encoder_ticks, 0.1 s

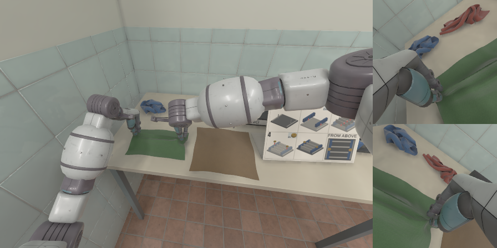R joints 121 18 -113 103 52 -71 102, 733 84 68, 0 0 -100, 100 -8 0, 0, tips 19 47 153, 33 60 154, 6 63 154. L joints 49 24 -1 108 25 -93 5, 748 329 68, -1 0 -100, -100 6 1, 0, tips 23 -46 154, 34 -64 155, 6 -61 153. Torso joints 460. Base. Head 6 40. Camera 211 8 588, 76 7 -64, 10 -100 0
3425,2256,757,3214,2634,1245,3206,0,19,47,153,33,60,154,6,63,154,2605,2318,2035,3272,2331,992,2108,0,23,-46,154,34,-64,155,6,-61,153,460,0,0,2048,2112,2504

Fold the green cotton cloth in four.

3429,2258,760,3218,2638,1242,3204,0,25,75,142,28,43,147,7,56,150,2608,2320,2036,3275,2332,985,2109,0,24,-78,142,28,-42,146,6,-54,149,460,0,0,2048,2112,2504
